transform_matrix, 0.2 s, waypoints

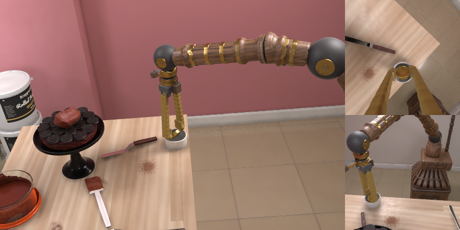R 1020 -466 972, -1 1 -100, -66 -75 0, 54. Camera 976 921 1981, 3 -83 -56, -100 2 -8
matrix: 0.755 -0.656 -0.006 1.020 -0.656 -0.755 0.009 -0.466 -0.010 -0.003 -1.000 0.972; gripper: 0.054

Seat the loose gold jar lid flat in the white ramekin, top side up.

matrix: 0.755 -0.656 -0.003 1.020 -0.656 -0.755 0.007 -0.466 -0.007 -0.003 -1.000 0.967; gripper: 0.051
